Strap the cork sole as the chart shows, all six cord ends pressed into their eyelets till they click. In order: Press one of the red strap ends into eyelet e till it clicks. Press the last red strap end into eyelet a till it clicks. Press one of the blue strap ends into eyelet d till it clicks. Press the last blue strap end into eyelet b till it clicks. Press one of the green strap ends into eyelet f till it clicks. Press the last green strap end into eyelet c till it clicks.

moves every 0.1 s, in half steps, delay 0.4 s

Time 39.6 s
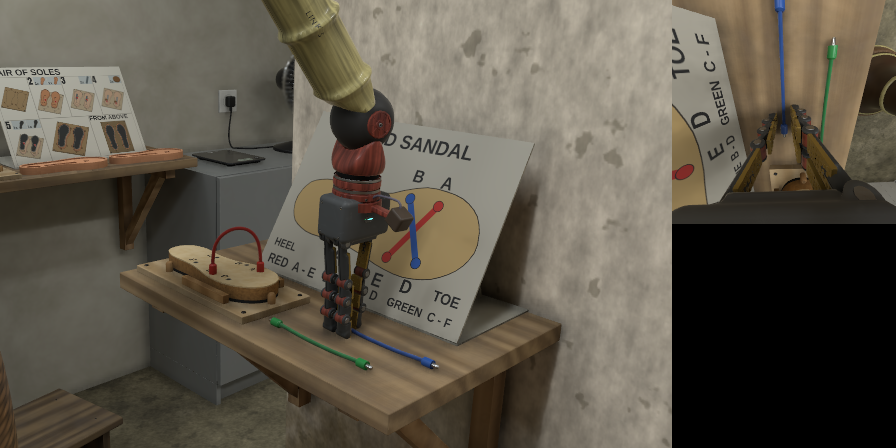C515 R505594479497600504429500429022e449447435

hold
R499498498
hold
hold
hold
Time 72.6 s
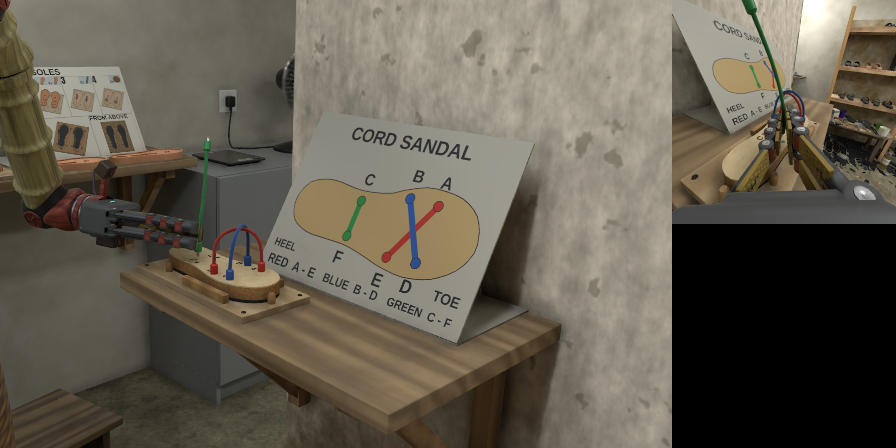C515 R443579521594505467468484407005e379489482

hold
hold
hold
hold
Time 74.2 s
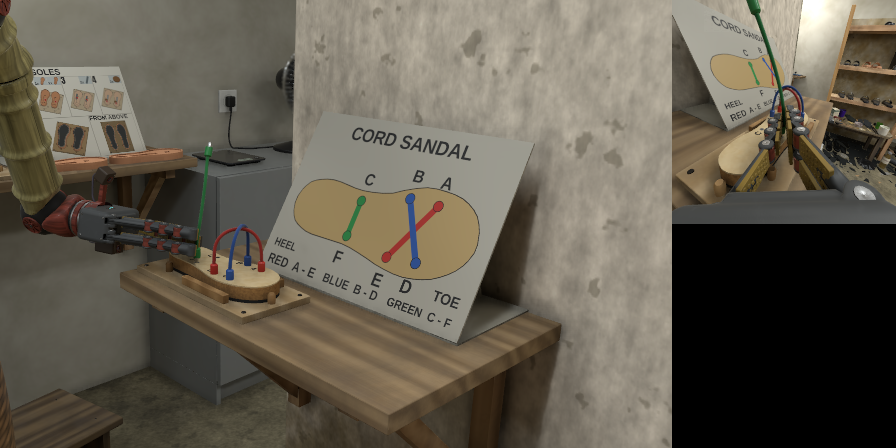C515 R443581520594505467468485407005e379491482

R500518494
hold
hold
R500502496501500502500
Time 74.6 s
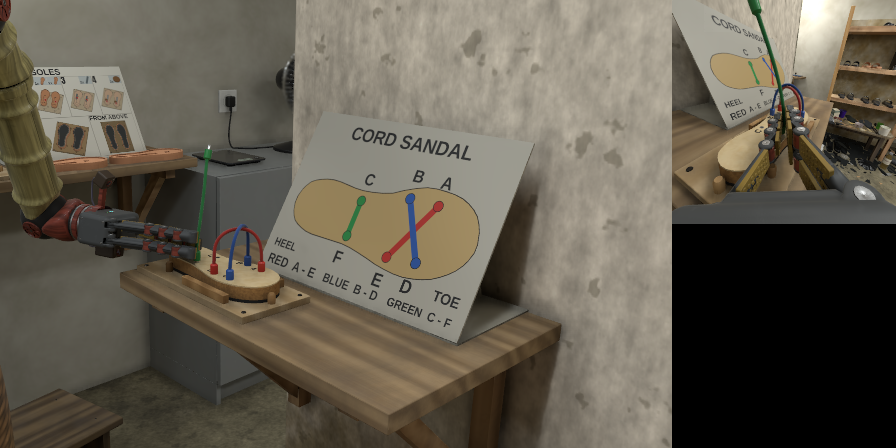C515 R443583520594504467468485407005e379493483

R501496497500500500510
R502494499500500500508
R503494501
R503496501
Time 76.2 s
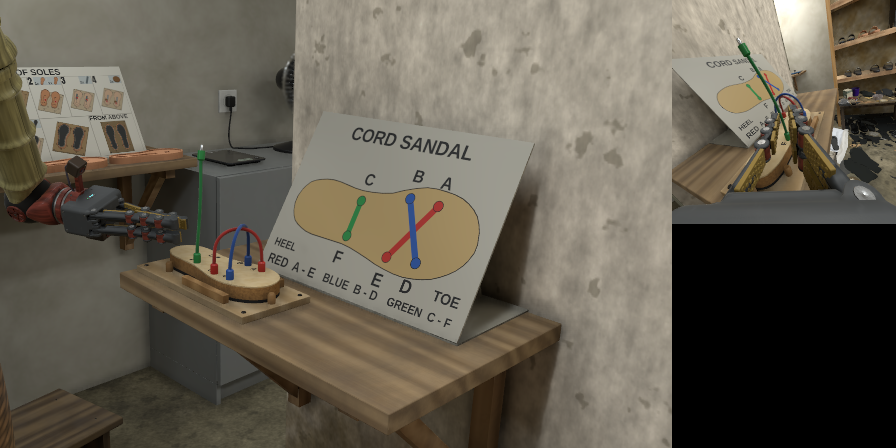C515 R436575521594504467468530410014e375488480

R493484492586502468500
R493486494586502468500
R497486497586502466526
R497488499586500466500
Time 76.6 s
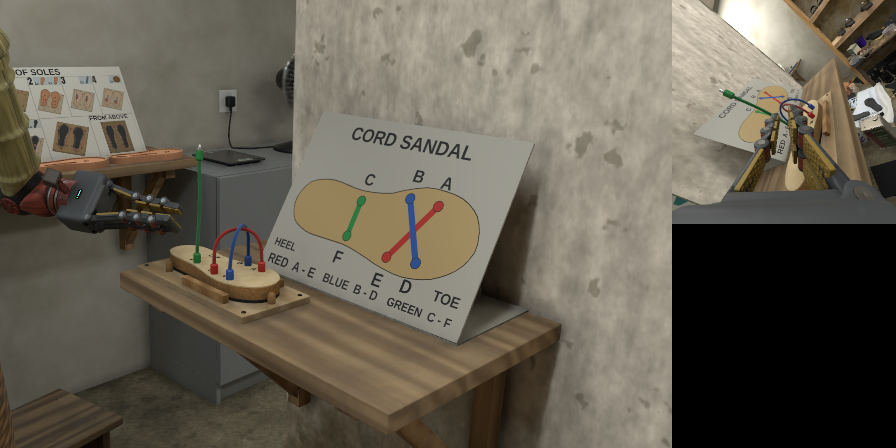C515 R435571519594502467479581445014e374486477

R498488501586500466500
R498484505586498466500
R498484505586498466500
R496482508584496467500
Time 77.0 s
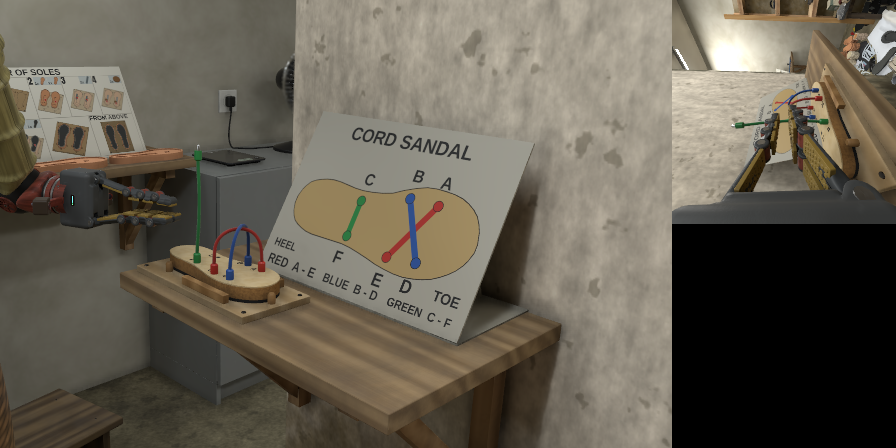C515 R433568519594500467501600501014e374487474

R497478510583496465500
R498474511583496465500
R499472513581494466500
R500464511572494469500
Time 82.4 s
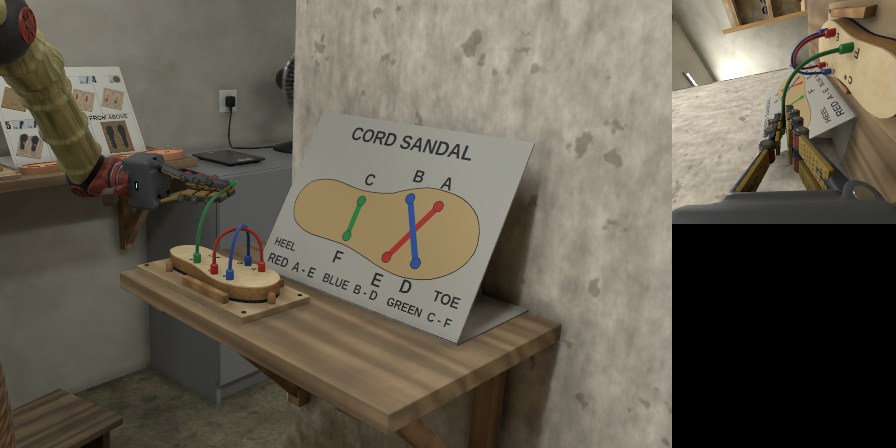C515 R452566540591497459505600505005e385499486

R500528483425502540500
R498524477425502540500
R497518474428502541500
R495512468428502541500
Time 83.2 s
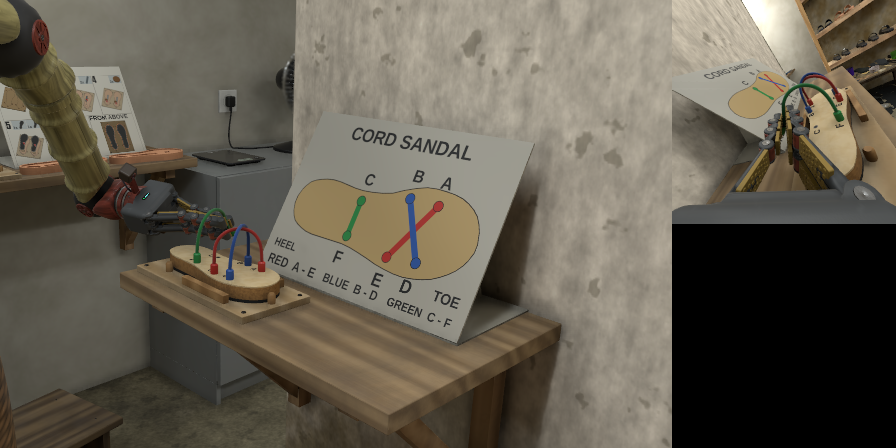C515 R453579536589504455457543421005e387503491

R495492481473500519500
R498492488483500511500
R499496492489500506500
hold
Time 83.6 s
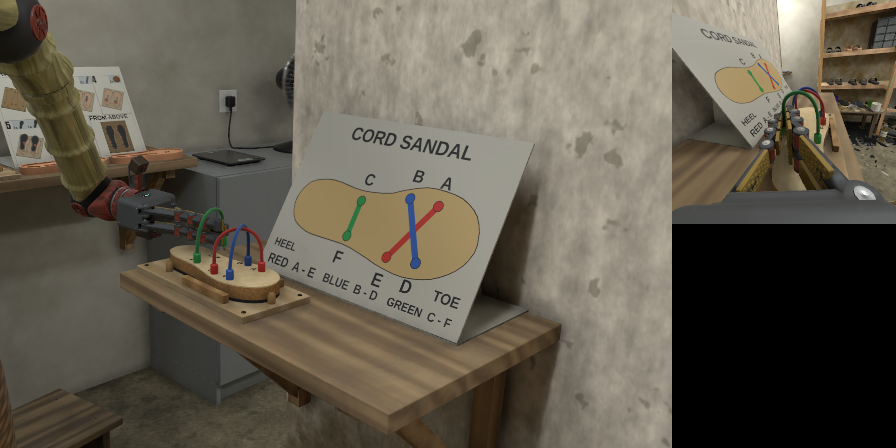C515 R452580531588507452452499412005e387498491

hold
hold
R500496494
R498498490
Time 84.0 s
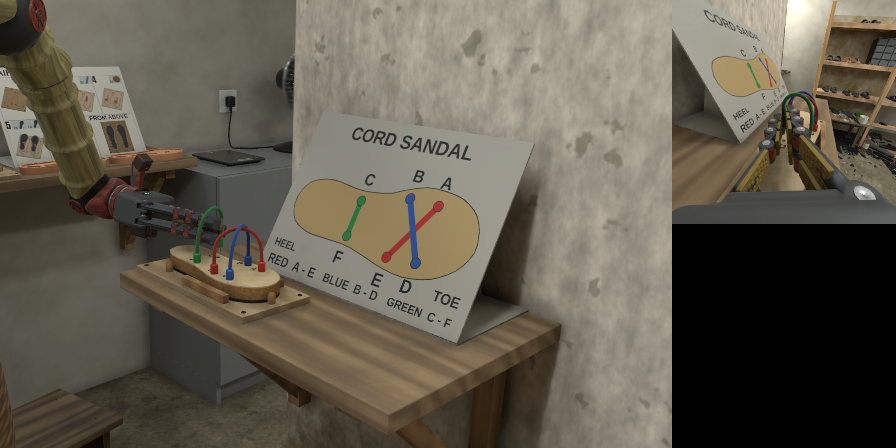C515 R451579529587508452453485413005e387496490

R496500489
R497500492
R498500494
R500504496
R500506496
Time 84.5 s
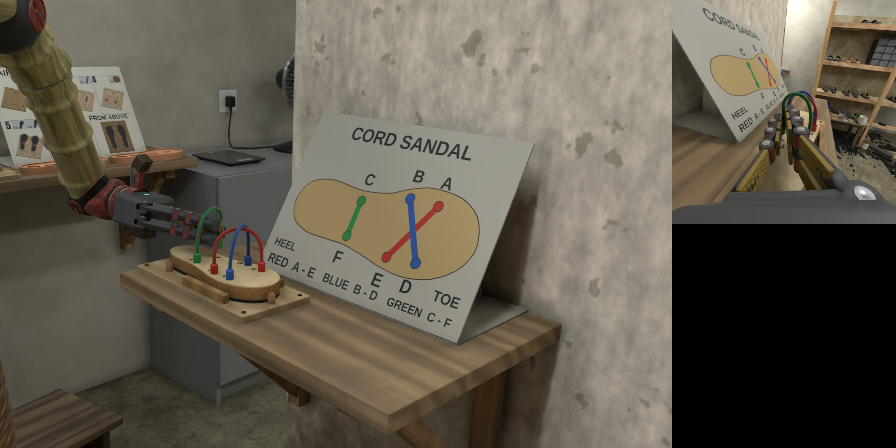C515 R451579528587508452453485413005e387495490

R499508496
R499508496
R499510496
R500512496
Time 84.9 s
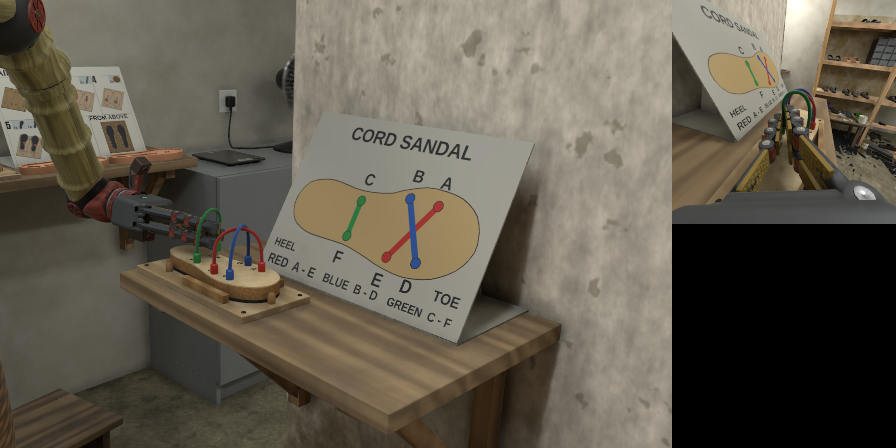C515 R451581528587508452453485413005e386496490

R500514496
R500516496
R500516496
hold
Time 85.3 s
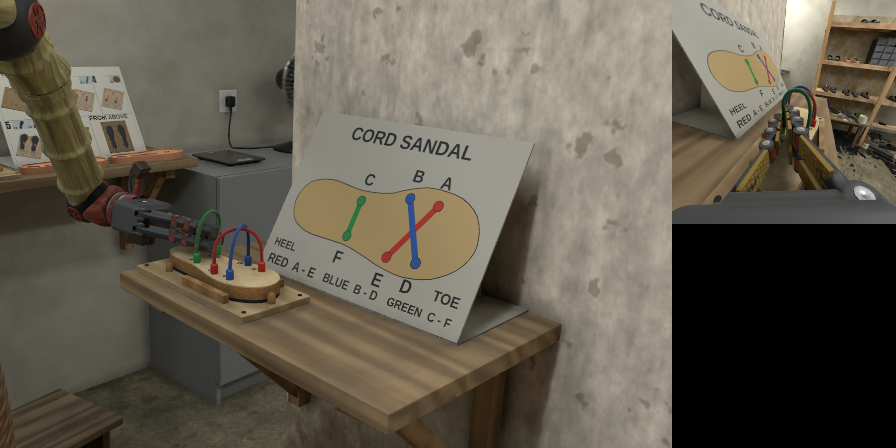C515 R451582528587507451453485413005e386498491

R498508494
Re499520498
hold
hold
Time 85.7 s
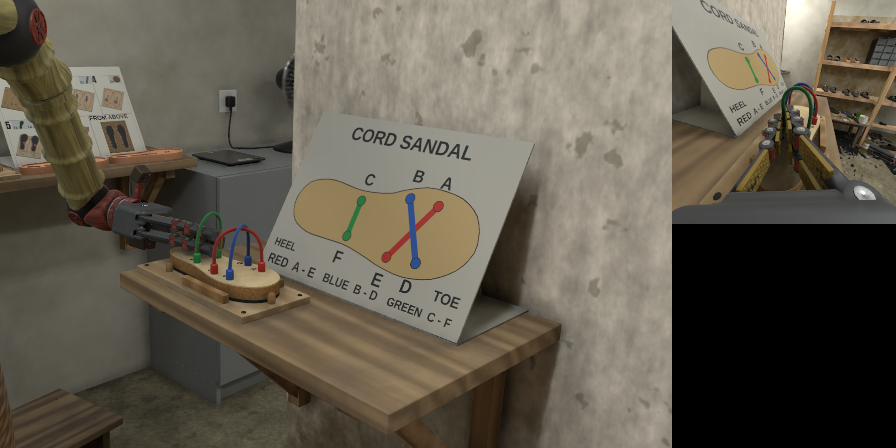C515 R451584528587507451453485413005e387500491

hold
R500502496501500502500
R500496496500500500510
R502494499500500500508
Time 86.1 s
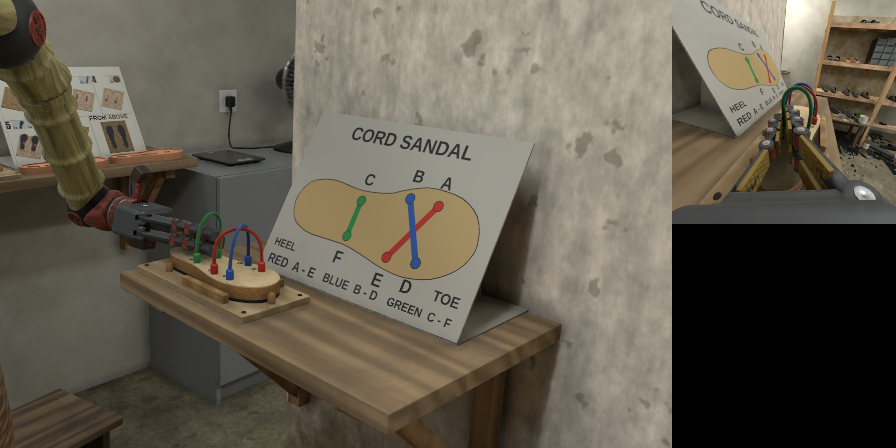C515 R451584528587507451453485413005e386500491

R503494501
hold
R500496500
R492494503
R482492509
R462484514
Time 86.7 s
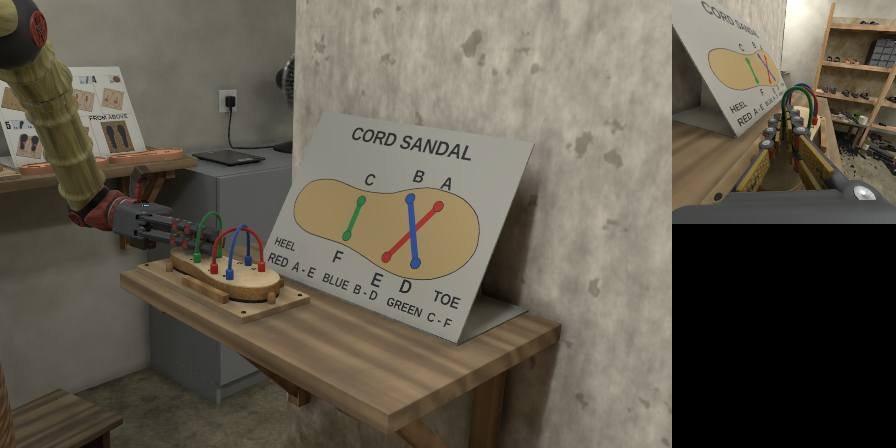C515 R451583528587506451452485413005e387500491

R445474518504500500540
R433458516513502506540
R434446511524504513540
R444442504527504516540
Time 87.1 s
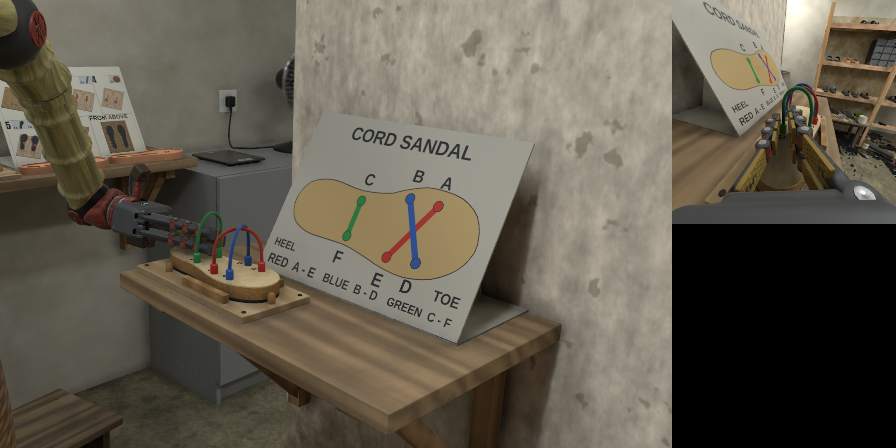C515 R450583529587506451453485413014e386500491

R455444499527504516540
R470450498519504512538
R478452499514504510500
R489466498508502505500
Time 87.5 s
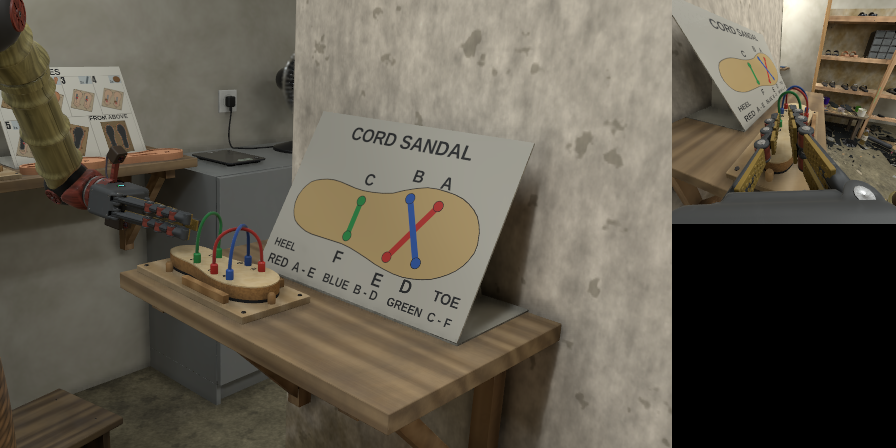C515 R437577533586513452452490413016e379493490

R495474498
R500486496
hold
hold
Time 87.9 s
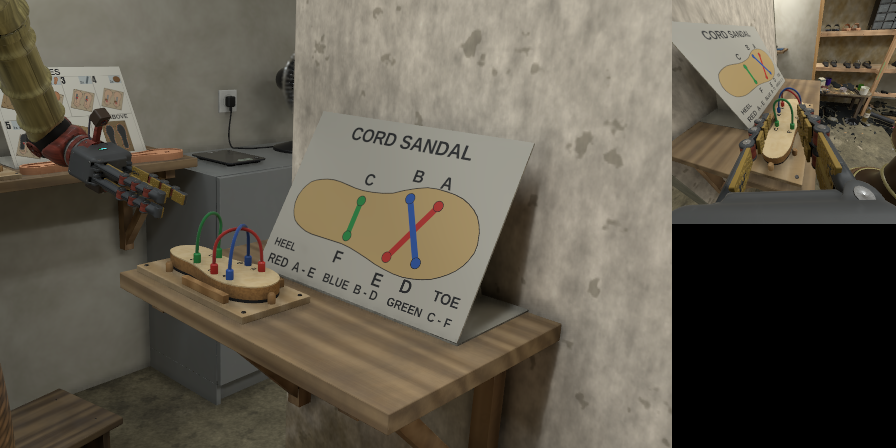C515 R430567534584528453451499413048e376479485

hold
hold
hold
hold
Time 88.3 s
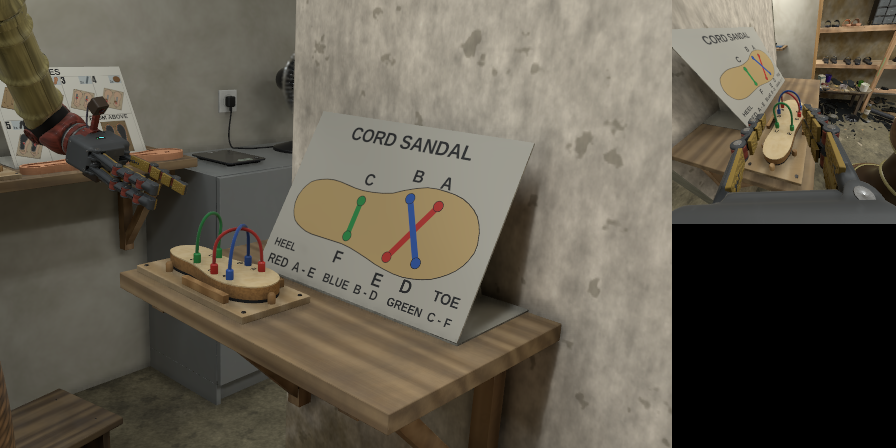C515 R430564534583529453451500413060e376476484

hold
hold
hold
hold
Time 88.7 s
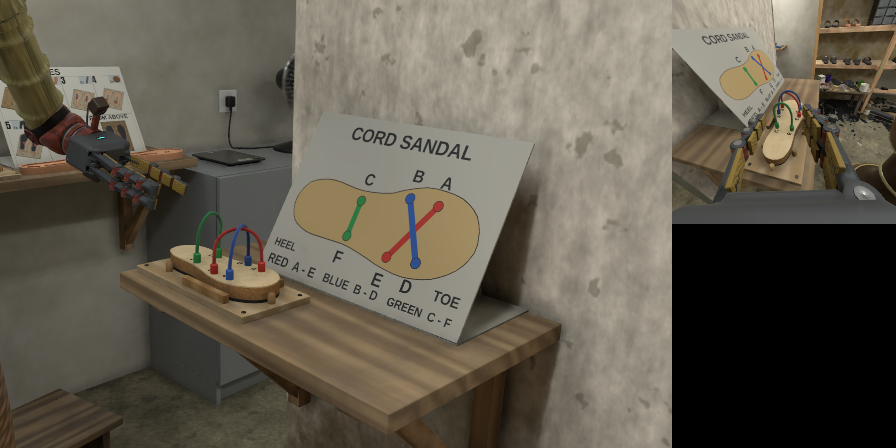C515 R430564534583529453451500413060e376476484

hold
hold
hold
hold
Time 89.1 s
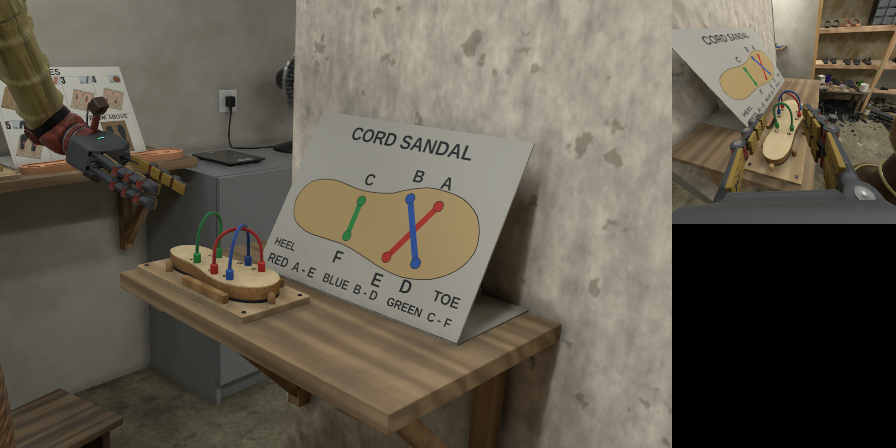C515 R430564534583529453451500413060e376476484

done
